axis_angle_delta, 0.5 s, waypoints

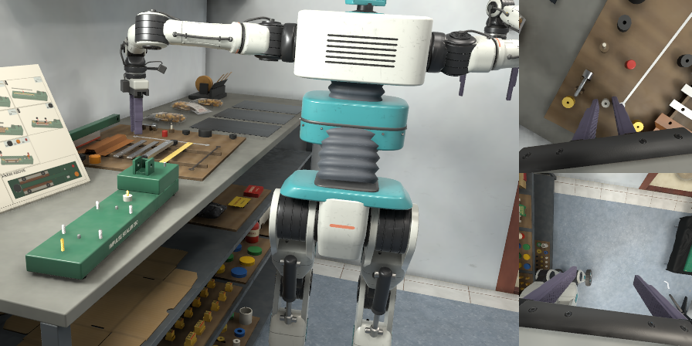R 360 -400 198, 0 0 -100, -13 -99 0, 128. L 180 681 23, -1 0 -100, -78 -62 1, 30. Base. Camera -1400 14 428, 94 15 -30, 18 -98 5

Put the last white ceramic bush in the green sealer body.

right position: 0.1 -0.1 0.0
left position: 0.0 -0.1 0.0; rotation: 0.35 -0.51 -0.78 0.6; gripper: 0.0
base: 0.0 0.0 0.0
